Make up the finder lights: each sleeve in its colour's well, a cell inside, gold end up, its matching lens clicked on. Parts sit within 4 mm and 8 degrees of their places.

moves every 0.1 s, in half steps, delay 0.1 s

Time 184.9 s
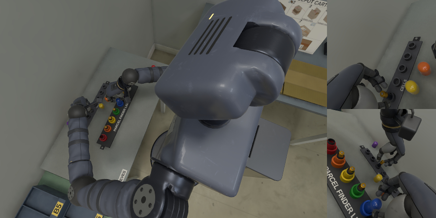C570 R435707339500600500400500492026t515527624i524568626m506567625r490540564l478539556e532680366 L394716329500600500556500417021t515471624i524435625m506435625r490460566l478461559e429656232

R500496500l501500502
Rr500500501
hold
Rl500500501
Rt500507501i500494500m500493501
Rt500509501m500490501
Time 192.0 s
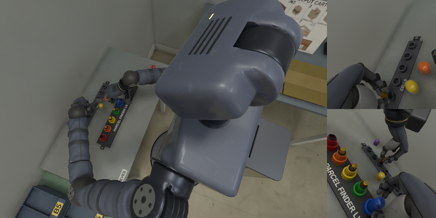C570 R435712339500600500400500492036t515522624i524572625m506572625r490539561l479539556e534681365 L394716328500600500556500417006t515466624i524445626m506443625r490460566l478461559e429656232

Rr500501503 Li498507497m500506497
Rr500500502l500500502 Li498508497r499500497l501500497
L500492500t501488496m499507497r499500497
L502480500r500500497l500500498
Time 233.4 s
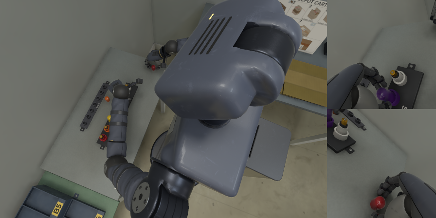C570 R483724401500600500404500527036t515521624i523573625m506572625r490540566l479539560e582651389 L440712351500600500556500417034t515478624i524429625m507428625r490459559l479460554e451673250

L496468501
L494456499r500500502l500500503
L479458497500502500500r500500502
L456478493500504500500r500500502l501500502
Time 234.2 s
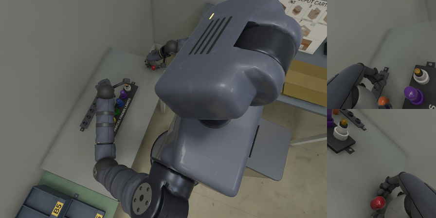C570 R483724401500600500404500527036t515521624i523573625m506572625r490540566l479539560e582650389 L422708348500600500551500414036t515479624i524428625m507427625r490459565l479460559e442667247

L448544490
L473534496502502500500
L491520497
L500510498
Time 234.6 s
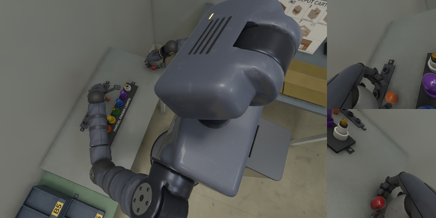C570 R483724401500600500404500527036t515521624i523573625m506572625r490540566l479539560e582651389 L415715346500600500549500413036t515479624i524428625m507427625r490459566l478460559e441667246

hold
hold
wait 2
L500508500
L500520500
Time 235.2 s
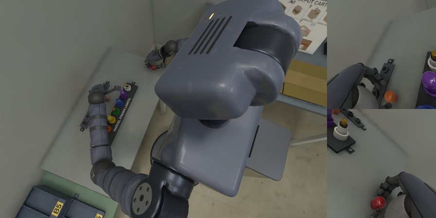C570 R483724401500600500404500527036t515521624i523573625m506572625r490540566l479539560e582651389 L415717346500600500549500413036t515479624i524428625m507427625r490459566l478460559e441667246

L500530500
L500532500
L500526502
L500520500
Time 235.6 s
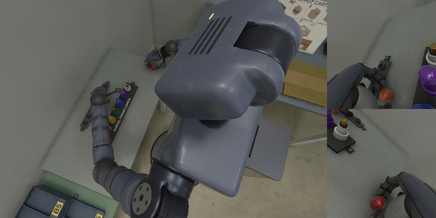C570 R483724401500600500404500527036t515521624i523573625m506572625r490540566l479539560e582651389 L415722346500600500549500413036t515479624i524428625m507427625r490459566l478460559e443668247

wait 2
L500500500
hold
Lt500496500i500504500m500504500
Lt500493500i500508500m500507500
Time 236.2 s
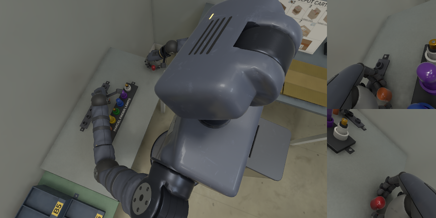C570 R483724401500600500404500527036t515521624i523573625m506572625r490540566l479539560e582651389 L415724346500600500549500413036t515479624i524428625m507428625r490459566l478460559e444669247

L500502500t500496500i499502500m500502500
Li500503500m500502500
Lt500497500i500505500m500505500
Li500505500m500505500
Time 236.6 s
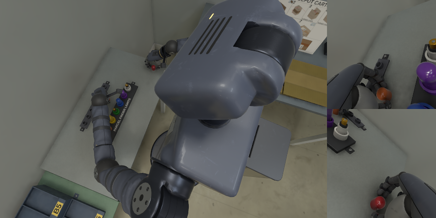C570 R483724401500600500404500527036t515521624i523573625m506572625r490540566l479539560e582651389 L415724347500600500549500413026t515474624i524433625m507432625r490459566l478460559e444669247

Lt500496500m500504500
Lt500497499m500501499
Lt500492498i499504499m500503499r500500498l501500499
Lt501487496i499507498m499506497r500500497l501500497
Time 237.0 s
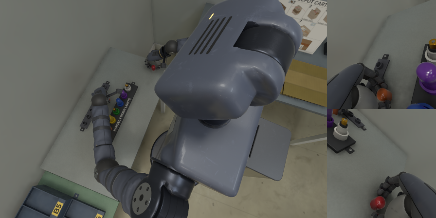C570 R483724401500600500404500527036t515521624i523573625m506572625r490540566l479539560e582651389 L415724347500600500549500413021t515472624i524436626m507435625r490459566l478460559e444669247

L500498498t501487496m499507497
L502488498t501486496i499508497m499508497r500500497l500500497
L501474492t501487497i499508498m500507498r500500497
L502454473i499507498l500500498
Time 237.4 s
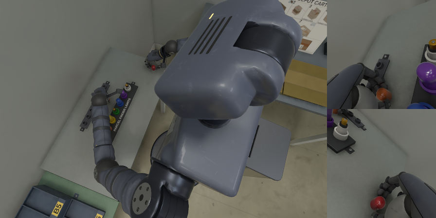C570 R483724401500600500404500527036t515521624i523573625m506572625r490540566l479539560e582651389 L415722346500600500549500413019t515471624i524438625m506436625r490460562l479460556e443668246

L505440451500498500500r500500497l501499498
L509440428500496500500e481496428
L511446413498496500500r500499497l500499498
L510452405498496498500
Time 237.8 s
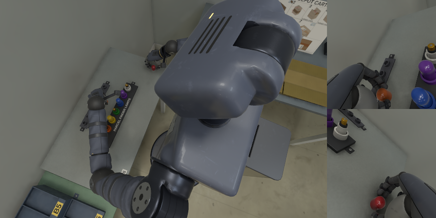C570 R483724401500600500404500527036t515521624i523573625m506572625r490540566l479539560e582651390 L416710334499600500550501414019t515471624i524438625m506436625r490460559l479459554e440668231

L510456405500494498500
L511462403500494498500r499499498l500499498
L511470403498494500500
L511488413
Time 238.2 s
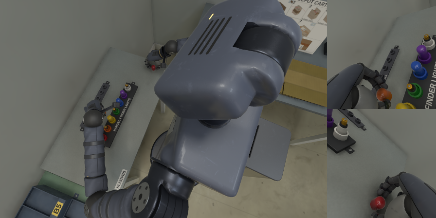C570 R483724401500600500404500527036t515521624i523573625m506572625r490540566l479539560e582651390 L419701314500600500554501416019t515471624i524438625m506436625r490458556l478458551e441665211

L508508432500496498500
L504522459500498498500
L501526482
L501518496
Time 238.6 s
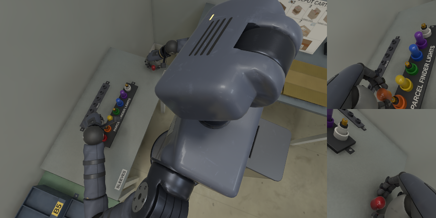C570 R483724401500600500404500527036t515521624i523573625m506572625r490540566l479539560e582651390 L421703301500600500556500417019t515471624i524438625m506436625r490458556l478458551e444664201

hold
hold
hold
L500512502
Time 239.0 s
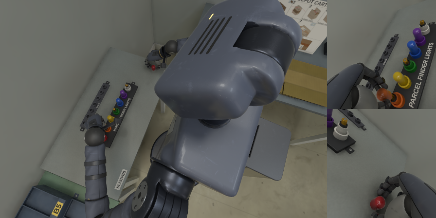C570 R483724401500600500404500527036t515521624i523573625m506572625r490540566l479539560e582651390 L421705301500600500556500417019t515471624i524438625m506436625r490458556l478458551e444664201

L501522504
L500526502
L500524500
L502520500
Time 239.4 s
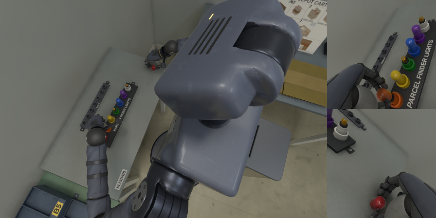C570 R483724401500600500404500527036t515521624i523573625m506572625r490540566l479539560e582651389 L421710301500600500556500417019t515471624i524438625m506436625r490458556l478458551e446666201

L502514500
L500510500
L500508500
hold
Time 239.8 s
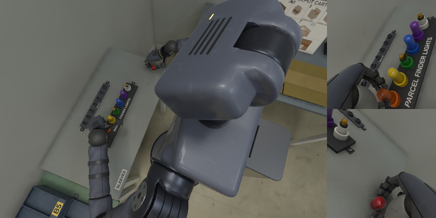C570 R483724401500600500404500527036t515521624i523573625m506572625r490540566l479539560e582651389 L421712301500600500556500417019t515471624i524438625m506436625r490458556l478458551e447666201

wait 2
Lt501493498i499503499m500503499r500499500
Lt500501500i500501500m500501500r500500499
Lt500502500i500499500m500499500r500501500
Lt500502500i500497500m500497500r500501500
